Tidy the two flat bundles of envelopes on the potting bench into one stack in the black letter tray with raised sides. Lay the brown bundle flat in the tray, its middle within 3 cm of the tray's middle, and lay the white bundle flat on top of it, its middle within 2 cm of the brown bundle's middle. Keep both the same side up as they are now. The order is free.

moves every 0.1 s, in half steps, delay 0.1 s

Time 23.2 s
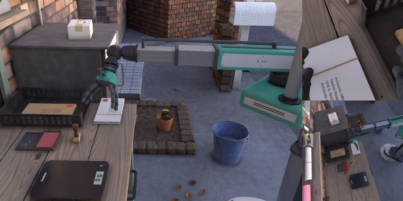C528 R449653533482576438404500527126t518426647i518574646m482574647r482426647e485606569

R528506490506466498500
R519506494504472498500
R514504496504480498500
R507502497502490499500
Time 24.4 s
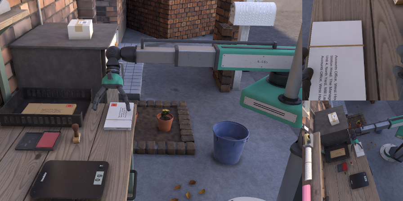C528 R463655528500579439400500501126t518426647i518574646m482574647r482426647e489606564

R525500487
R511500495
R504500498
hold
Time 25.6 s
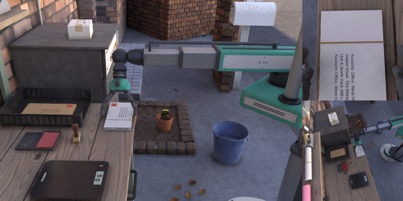C528 R468661528499588453400499500126t518426647i518574646m482574647r482426647e494606557

hold
R500500500
hold
Rt500502499i500499499m500500499r500499498
Rt500500499m500492502r500505501
Rt500501499i500498499m500486504r500514504
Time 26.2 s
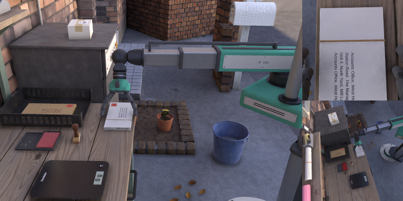C528 R468661528500589454400500500126t518427646i518572646m482572647r482427646e493606556

Rt500503500i500496500m500486504r500514504
Ri500495501m500486504r500514504
Rt500504501i500494501m500486503r500514503
Rt500504501i500494501m500486503r500514503
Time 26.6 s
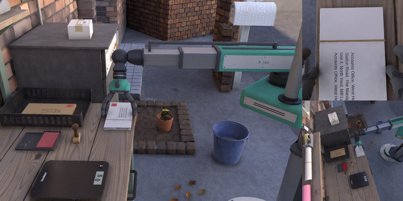C528 R468661528500589454400500500121t518431646i518568646m482562650r482436649e493606556

Rt500505500m500486502
Rt500506500i500497500
hold
hold
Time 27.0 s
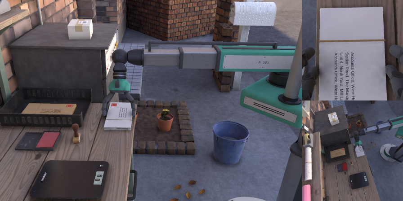C528 R468661528500589454400500500109t518438647i518562647m482562650r482437650e493606556

hold
hold
R500492500e502490499
R500476500e502476499
R500460500e503462501
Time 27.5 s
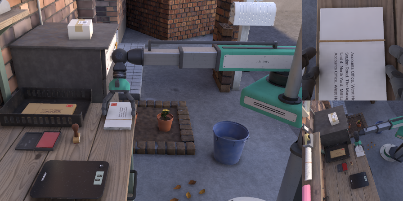C528 R468659528500589454400500500109t518438647i518562647m482562650r482436650e493604556

R500448500e502456504
R500444500e502456506
R500446500e502456504
R500446500e502458504
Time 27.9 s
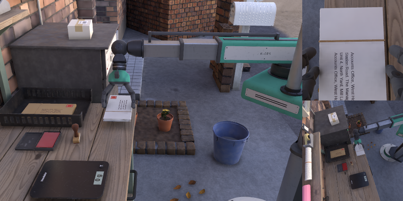C528 R468648528500588453400500500109t518438647i518562647m482562650r482436650e493594557

R500448500e503458501
R500456500e503458497
R500470500e501468493
hold
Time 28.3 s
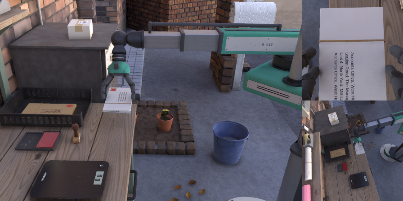C528 R468639528500589454400500500109t518438647i518562647m482562650r482436650e493585556

hold
hold
hold
hold
R480500504500512500500
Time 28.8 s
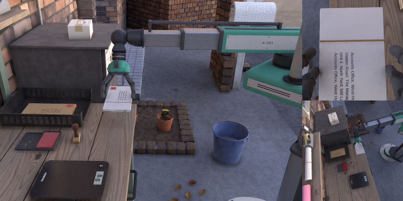C528 R468639528500589454400500500109t518438647i518562647m482562650r482436650e493585556

R456500508500526500500
R430500510498538501500
R411498511498548501500
R403498512498554501500
